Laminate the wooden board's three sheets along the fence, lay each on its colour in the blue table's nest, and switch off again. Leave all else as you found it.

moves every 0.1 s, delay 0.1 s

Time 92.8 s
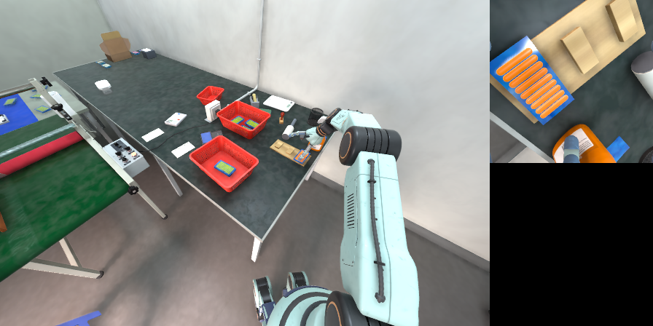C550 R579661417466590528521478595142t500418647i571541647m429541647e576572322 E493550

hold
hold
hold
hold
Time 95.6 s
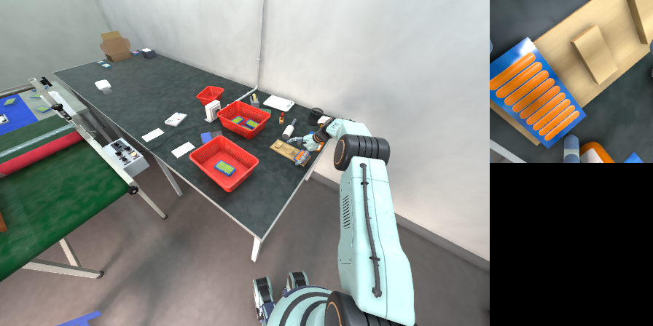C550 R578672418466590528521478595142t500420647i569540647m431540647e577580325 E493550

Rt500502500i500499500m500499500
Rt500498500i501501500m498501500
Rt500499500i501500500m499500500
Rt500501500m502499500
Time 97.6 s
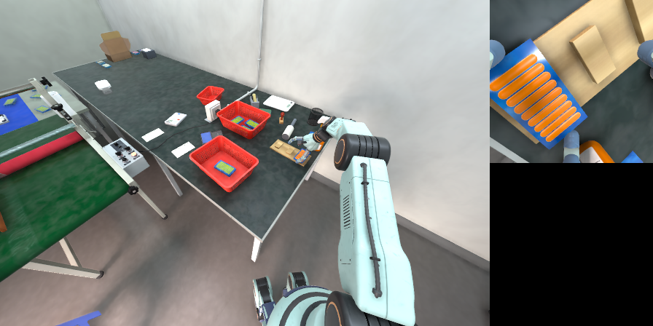C550 R578671418466590528521478595126t500429647i561535647m438536647e577579324 E493550

R498475498
R492472493
R484471486m501499500
R476471478501499501500t500501500
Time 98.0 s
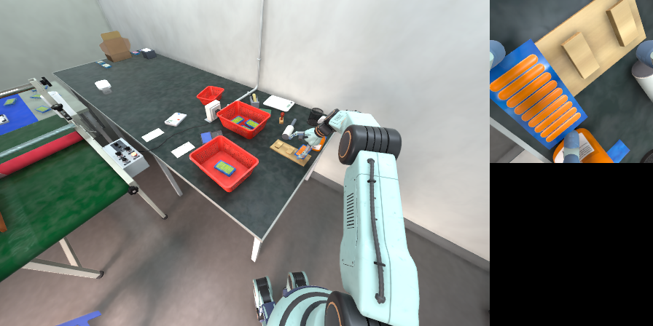C550 R576660415466590528521478595126t500429647i561535647m438536647e575571322 E493550

R470473472
R467475470500498501500
R465477468500498501500m501499501
R465480467500498501500
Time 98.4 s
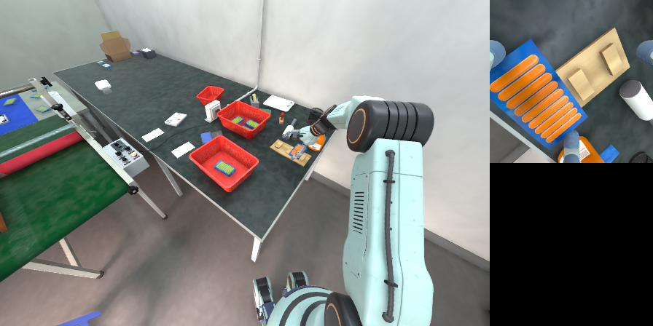C550 R563648403465589529520477595125t500429647i561535647m439536647e568550314 E493550

R464483467500498501500t500501500
R464486467500498501500m502499500
R463487467500498502500
R463487466m501499500
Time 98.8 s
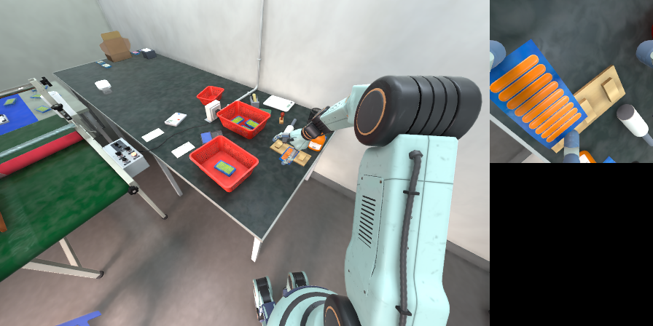C550 R549642390464588529518476595125t500429647i561535647m439536647e560534303 E493550

R464488466500498501500
R463489466500498501500t500501500
R463489467500498501500
R464488467500498501500
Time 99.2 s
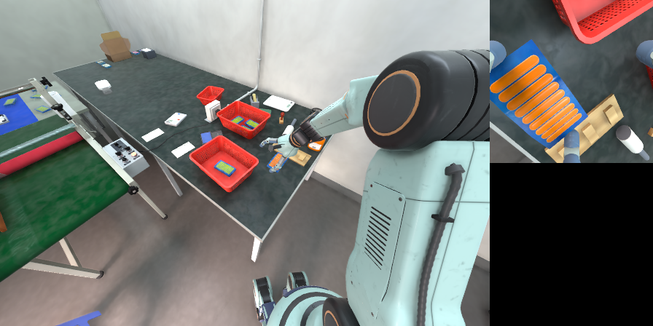C550 R530636373461587529516475596125t500430647i561535647m439536647e553524292 E493550

R465489468500498502500i499500500
R472491474
R481494483
R491497491500499500500
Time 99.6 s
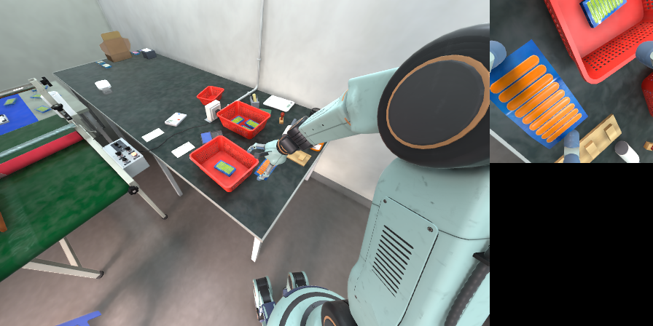C550 R517631361459587529514475596124t500430646i560535647m439536647e549517281 E493550

hold
hold
R500500501
hold
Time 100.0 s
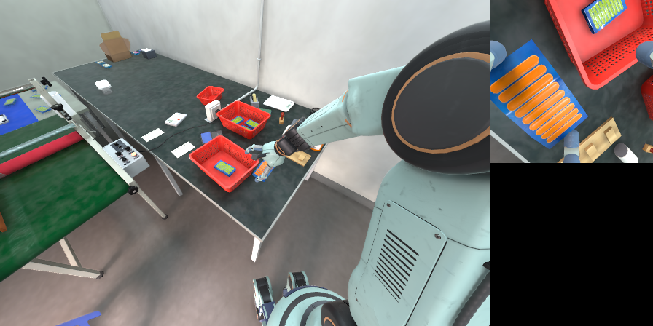C550 R515631359459587529514475596124t500430646i560535647m439536647e548516279 E493550

hold
hold
hold
hold
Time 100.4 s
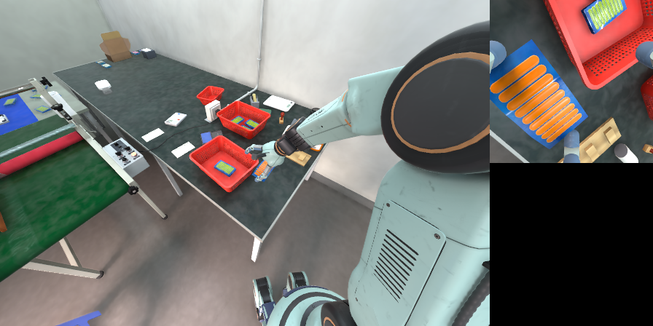C550 R515631359459587529514475596124t500430646i560535647m439536647e548516279 E493550

hold
hold
hold
hold
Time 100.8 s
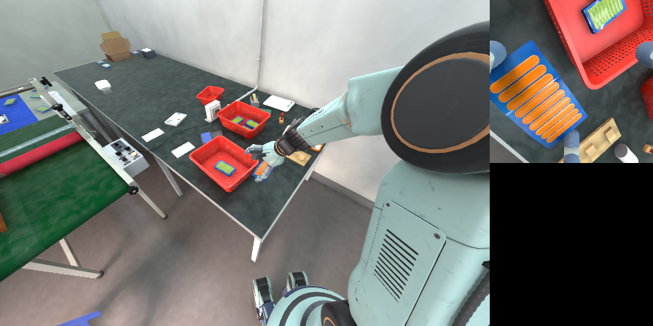C550 R515631359459587529514475596124t500430646i560535647m439536647e548516279 E493550

hold
B499501502
B498505508
B495511517
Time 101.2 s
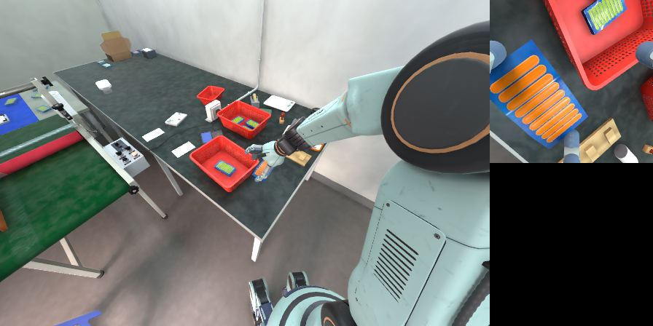C550 R515631359459587529514475596124t500430646i560535647m439536647e548516279 E493550

B492517526
R499500499500500500500 B489523535
B487527542
B485530547
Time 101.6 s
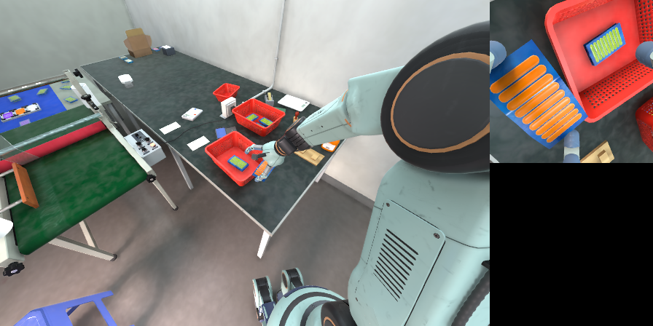C550 R515631359459587528514475596124t500430646i560535647m439536647e550516280 E493550

B483533551
B482534553
B482534554
B483533553
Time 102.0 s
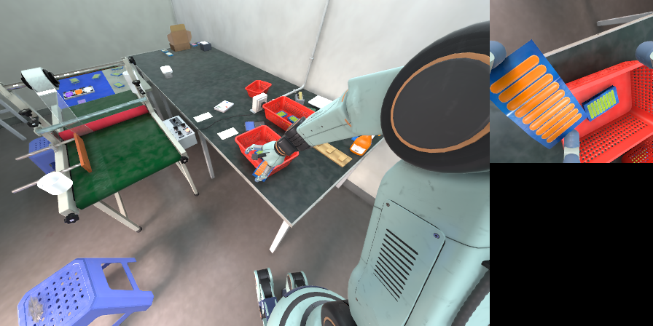C550 R515631359459587528514475596124t500430646i560535647m439536647e551516280 E493550

B485530549
B486528546
B487525539
B490521532
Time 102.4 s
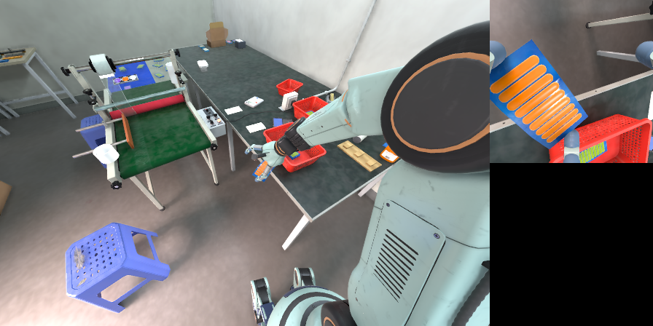C550 R515631359459587529514475596124t500430646i560535647m439536647e550516280 E493550

B493514523
B496508513
B499503504
B504503501
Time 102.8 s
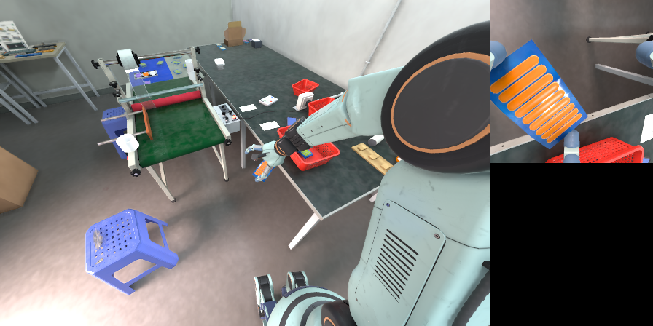C550 R516631359459587529514475596124t500430646i560535647m439536647e548516279 E493550

B511506501
B517510502
B523514503
B529517504
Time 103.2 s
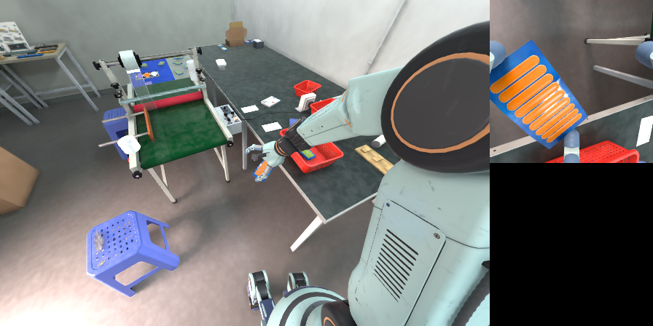C550 R515631359459587529514475596124t500430646i560535647m439536647e549516278 E493550

B535521504
B539524505
B543526505
R499500500 B548529506
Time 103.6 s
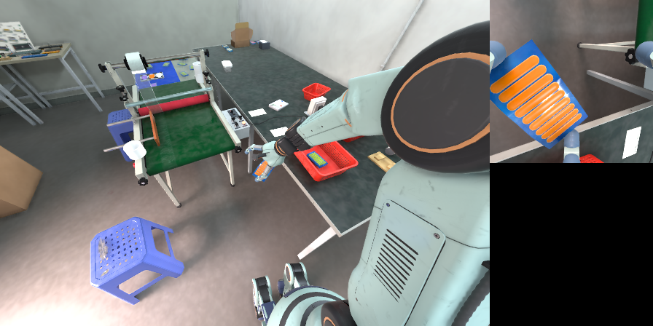C550 R515631359459587529514475596124t500430646i560535647m439536647e550516277 E493550

B552531507
B555533507
B558535507
B558535507
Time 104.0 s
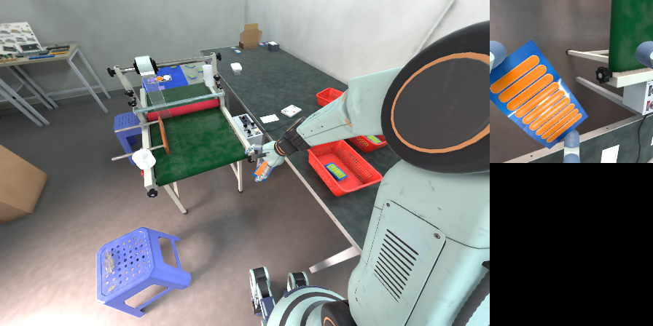C550 R515631359459587529514475596124t500430646i560535647m439536647e550516276 E493550

B560536508
B561537508
B561537508
B561536508
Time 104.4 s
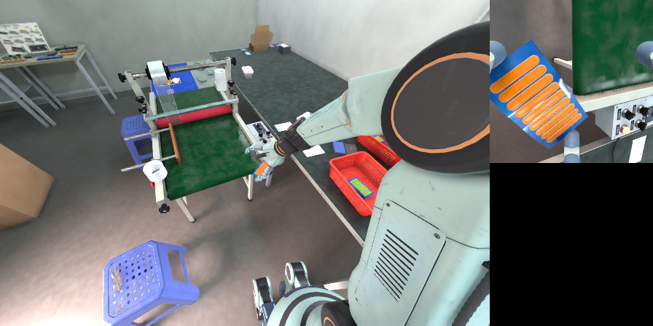C550 R515631359459587529514475596124t500430646i560535647m439536647e550516276 E493550

B558535507
B556534507
B553532507
B549529506
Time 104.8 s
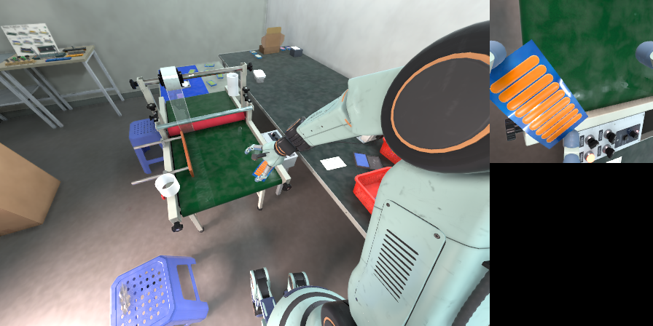C550 R515631359459587528514475596124t500430646i560535647m439536647e550516276 E493550

B546527505
B540524505
B535522505
B531519504
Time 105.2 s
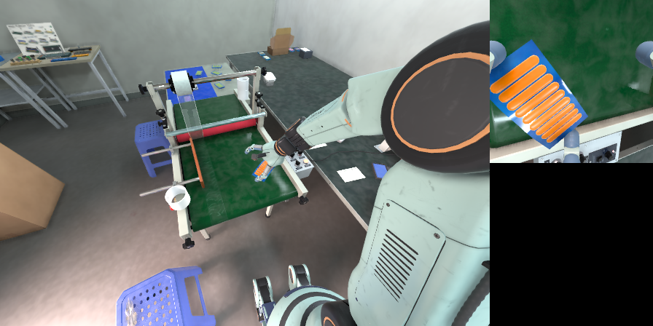C550 R515631359459587528514475596124t500430646i560535647m439536647e550516277 E493550

B526515503
B519511502
B512507502
B506504501
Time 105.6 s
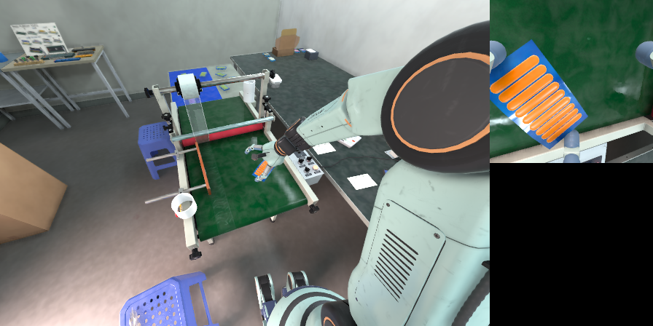C550 R515631359459587528514475596124t500430646i560535647m439536647e549516278 E493550

hold
hold
hold
hold
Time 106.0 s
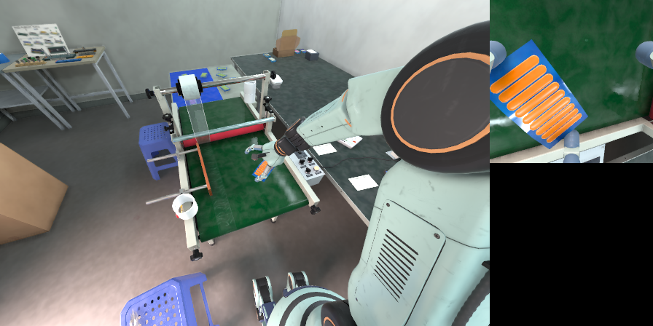C550 R515631359459587529514475596124t500430646i560535647m439536647e548516279 E493550

hold
hold
hold
hold
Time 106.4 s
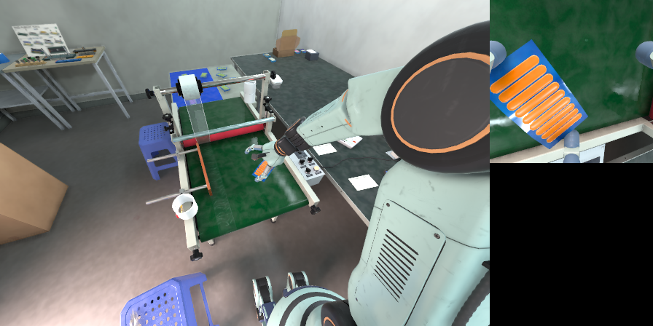C550 R515631359459587529514475596124t500430646i560535647m439536647e548516279 E493550

R498501500500499500500
R490505500500494501500
R480509500500488502500
R469514500500482503500
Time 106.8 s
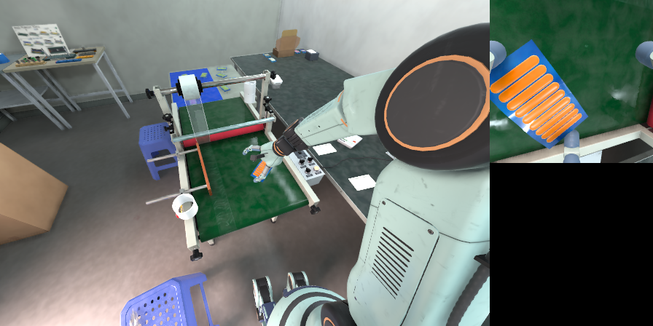C550 R512632359457586526508475596124t500430646i560535647m439536647e548517280 E493550

R461518500501478503500
R459519500501477503500
R458519499500476504500
R458519499500475504500
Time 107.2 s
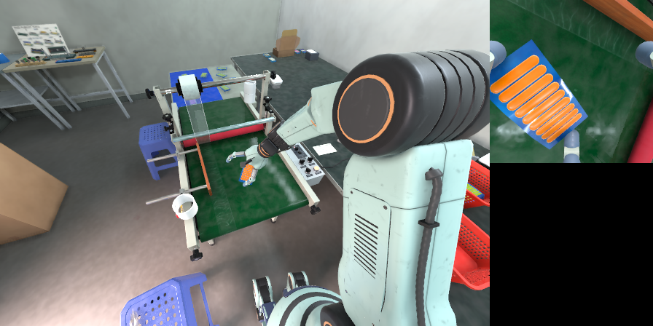C550 R495640358447584510477474594124t500430646i560535647m439536647e543524291 E493550

R459519500501476503500
R459519500501477503500
R458520500500477504500
R462522501500480504500
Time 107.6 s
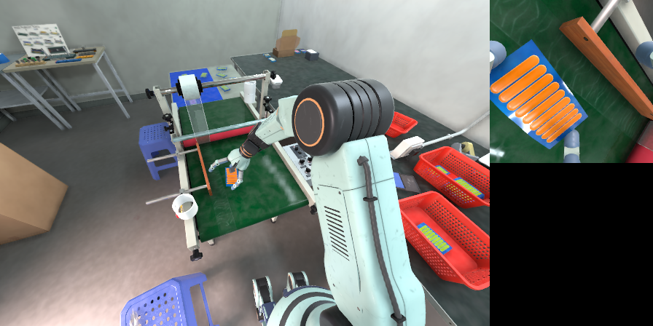C550 R477648357443582490446472579124t500430646i560535647m439536647e535536303 E493550

R467524502500485503500
R474525502500492501500
R480526502
R485523502501500501500
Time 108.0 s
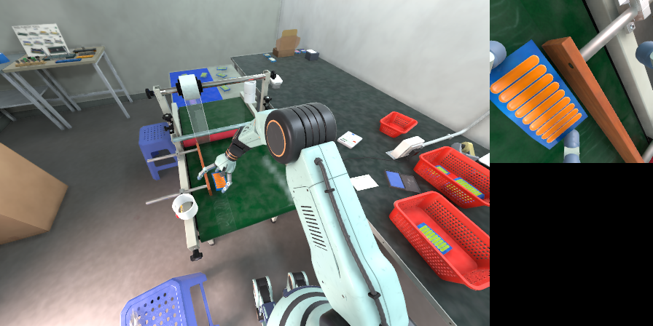C550 R463659358444580478432471567124t500430646i560535647m439536647e526550311 E493550

R488520501
R492515500
R494511499
R497506499
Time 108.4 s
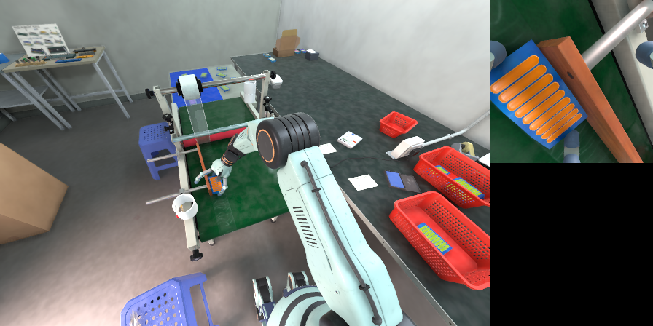C550 R458666358444580479432470567124t500430646i560535647m439536647e522558314 E493550

hold
hold
hold
hold
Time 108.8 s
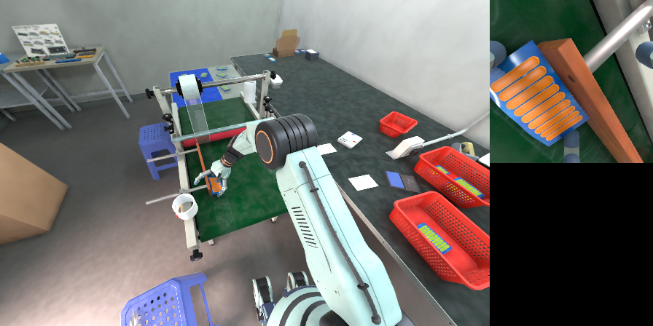C550 R458668358443580479433470567124t500430646i560535647m439536647e521559314 E493550

hold
hold
hold
R498501503
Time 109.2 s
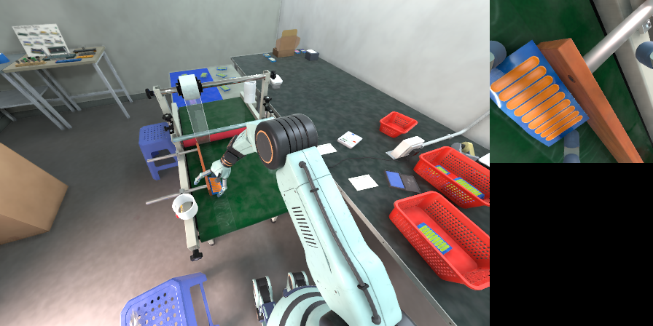C550 R458668358443580479433470567124t500430646i560535647m439536647e521558314 E493550

R495501506
R493501510t500499500i501500500m499500500
R492500514t500497500i503502500m497502500
R492500517t500494500i505503500m495503500
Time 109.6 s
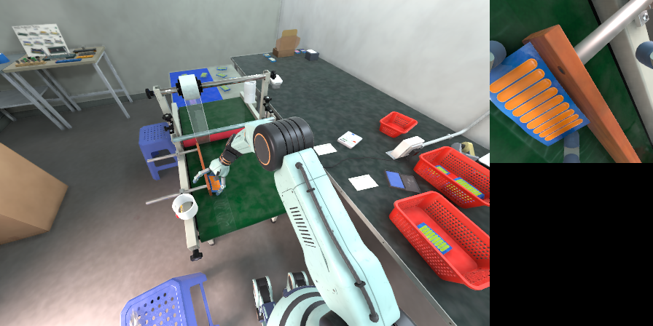C550 R455668361444580479432470567125t500429646i560535647m439536647e521561315 E493550

R493499517t500490500i509505500m491505500
R495495517500500500500t500491500i508504500
R497489518
R499484519
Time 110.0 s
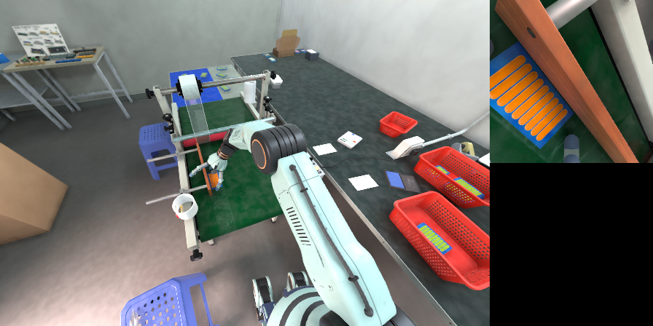C550 R453667369444580479432470567142t500419646i570541647m429541647e519567317 E493550

R503479518
R512479510501500499500
R523479503501500498500
R535476499503498496500i500500499
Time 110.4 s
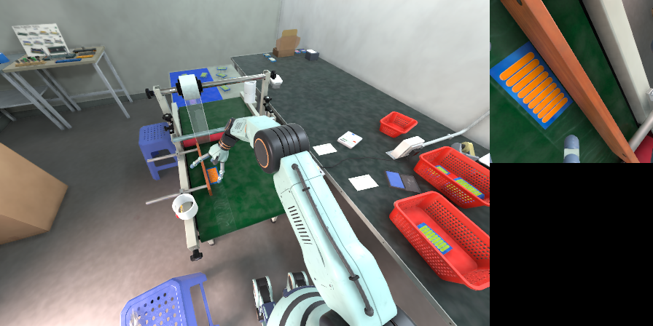C550 R455659375444580479432470567142t500418646i571541647m429541647e521567318 E493550

R544474498505496494500
R550477498508492492500
R551482498511488490500
R551486498512486489500
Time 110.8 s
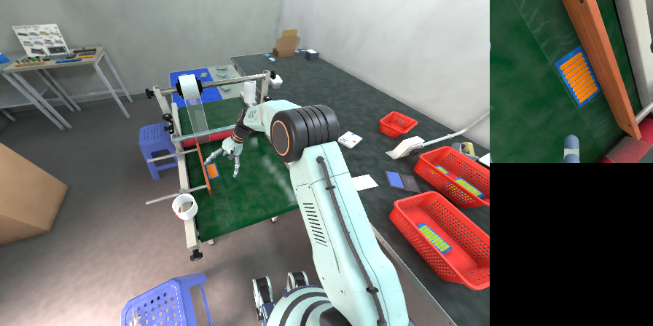C550 R476648374454587484424471558142t500418646i571541646m429541647e529553314 E493550

R552487498513485489500
R553487498513485489500
R553487498513484488500
R552488498514484488500
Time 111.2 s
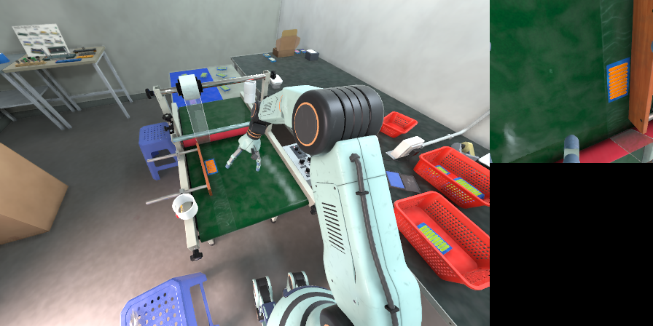C550 R500642374471595494409475534142t500418646i571541646m429541647e536540307 E493550

R553488498514484489500
R553488498513485489500
R553487499514485488500
R553487498514484488500
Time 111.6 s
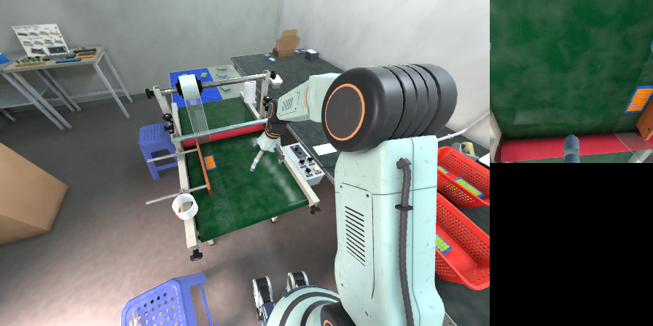C550 R520638374484599507402484510142t500418646i571541646m429541647e543529297 E493550

R552488498513485489500
R552488498513485489500
R551489498513485489500
R541491498511489491500
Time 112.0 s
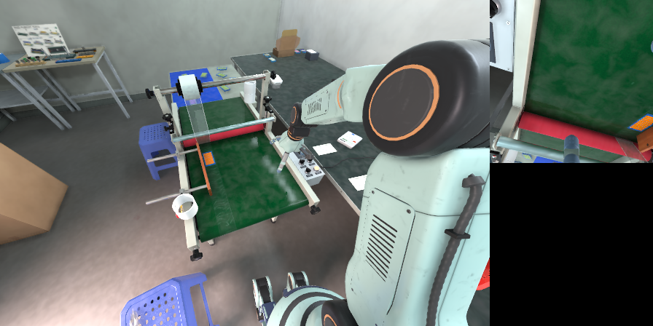C550 R546631373498596528402503482142t500418646i571541646m429541647e549521287 E493550

R530494498508492493500
R516497499504496496500
hold
hold
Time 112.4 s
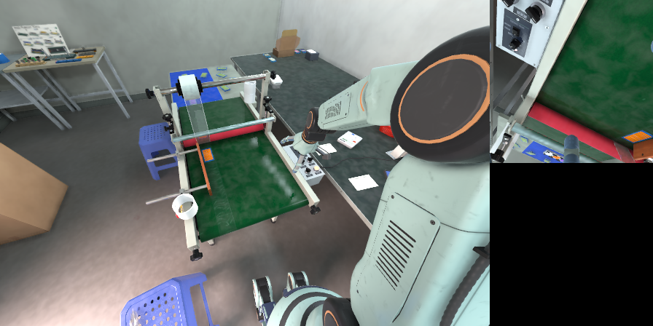C550 R557629373502593537405513473142t500418646i571541646m429541647e552517281 E493550

hold
hold
hold
hold
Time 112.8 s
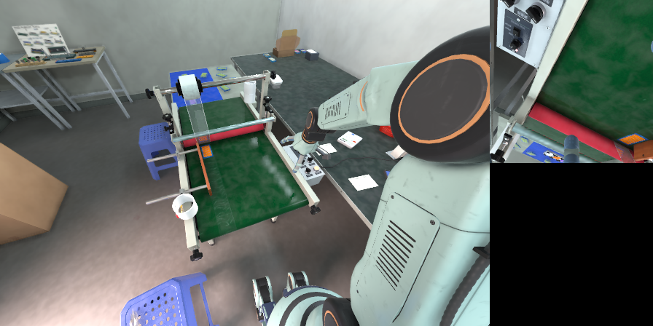C550 R557629373502593537404513473142t500418646i571541646m429541647e552517281 E493550

hold
hold
hold
hold
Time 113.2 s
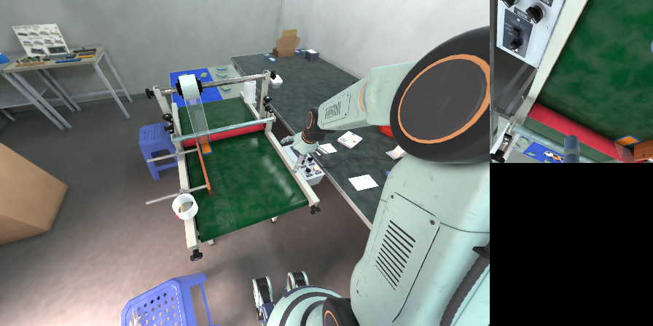C550 R557629373502593537404513473142t500418646i571541646m429541647e552517281 E493550

hold
hold
hold
hold
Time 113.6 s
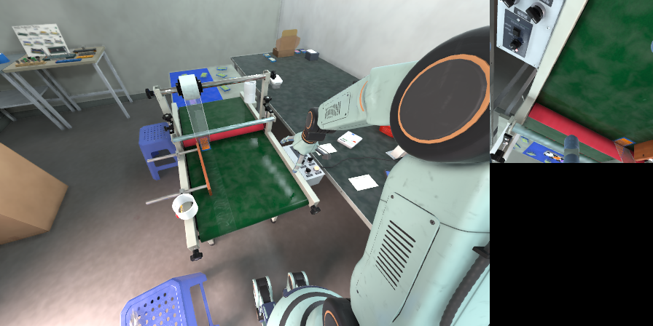C550 R557629373502593537404513473142t500418646i571541646m429541647e552517281 E493550

hold
hold
hold
hold
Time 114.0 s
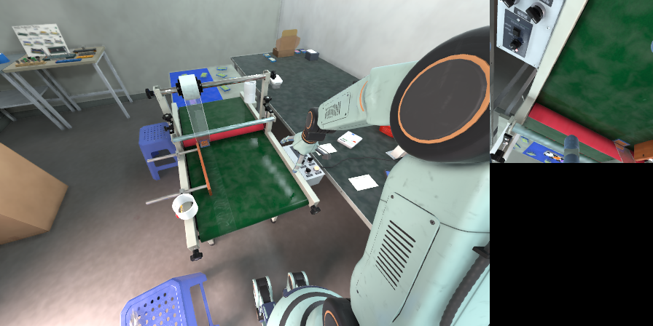C550 R557629373502593537404513473142t500418646i571541646m429541647e552517281 E493550

hold
hold
hold
hold
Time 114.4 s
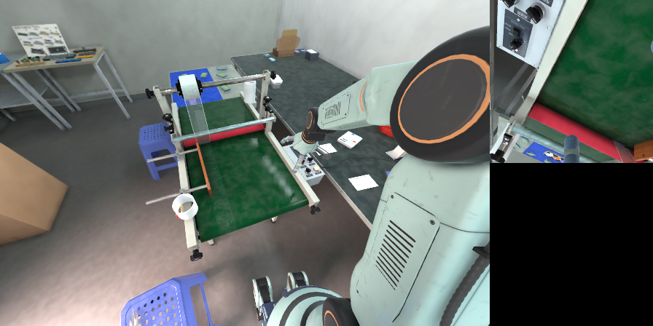C550 R557629373502593537404513473142t500418646i571541646m429541647e552517281 E493550

hold
hold
hold
hold
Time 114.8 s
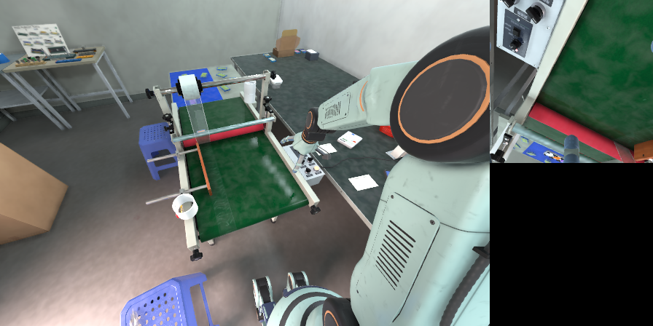C550 R557629373502593537404513473142t500418646i571541646m429541647e552517281 E493550

hold
hold
hold
hold
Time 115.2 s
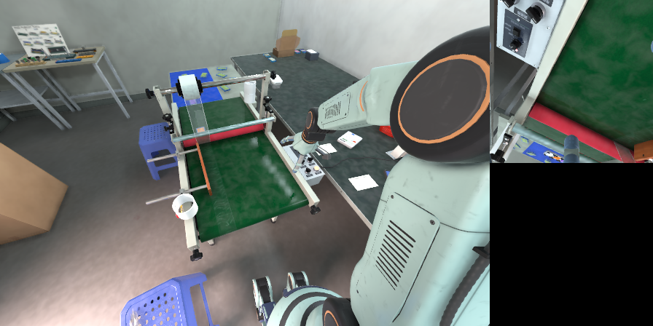C550 R557629373502593537404513473142t500418646i571541646m429541647e552517281 E493550

hold
B499500500
B493499497
B484499493
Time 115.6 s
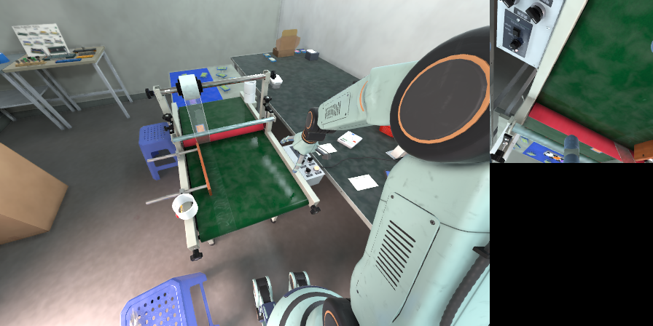C550 R557629373502593537404513473142t500418646i571541646m429541647e552517281 E493550

B474499489
R500498498 B465498486
B457498482
B450498479
